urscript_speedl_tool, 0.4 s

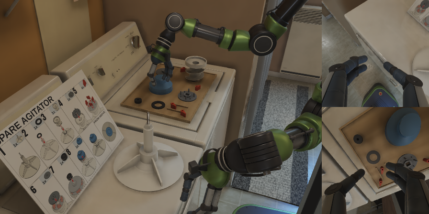R 6 642 1159, 0 100 0, 71 0 71, 47, tips 0 -33 145, 12 31 147, -12 31 147. L 81 637 519, -46 86 -20, -39 0 92, 36, tips 0 27 146, 12 -26 147, -12 -26 147. Base. Camera 776, 1 56 83, 100 -1 0

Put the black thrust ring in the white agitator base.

speedl(in_tool([0.002, -0.007, 0.003, -0.01, 0.00, 0.00]), a=5) # right
rq_move(159) # right
set_thumb([0.000, 0.000, 0.000]) # right
set_index([0.000, 0.000, 0.000]) # right
set_middle([0.000, 0.000, 0.000]) # right
speedl(in_tool([0.004, -0.001, 0.008, 0.00, 0.00, 0.00]), a=5) # left
rq_move(182) # left
set_thumb([0.000, 0.000, 0.000]) # left
set_index([0.000, 0.000, 0.000]) # left
set_middle([0.000, 0.000, 0.000]) # left
set_base([0.001, 0.001, 0.001])
